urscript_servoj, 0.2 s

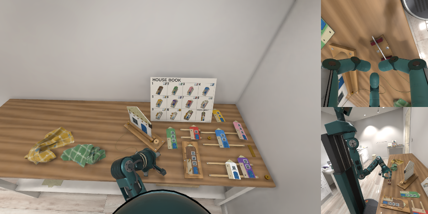R joints -34 -5 130 -53 -104 -102, 385 72 66, 33 0 -94, -45 88 -16, 18, tips 0 -17 136, 15 9 137, -15 9 137. Torso joints 680. Base. Camera 110 2 755, 69 2 -72, 2 -100 0
servoj([-0.6018, -0.0925, 2.2732, -0.9296, -1.8208, -1.7761])
rq_move(224)
set_thumb([0.000, -0.017, 0.136])
set_index([0.015, 0.009, 0.137])
set_middle([-0.015, 0.009, 0.137])
set_torso([0.680])
set_base([0.000, 0.000, 0.0000])

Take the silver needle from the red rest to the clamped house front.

servoj([-0.5260, -0.0063, 2.1760, -0.8445, -1.8967, -1.8912])
set_base([0.000, 0.000, -0.0004])
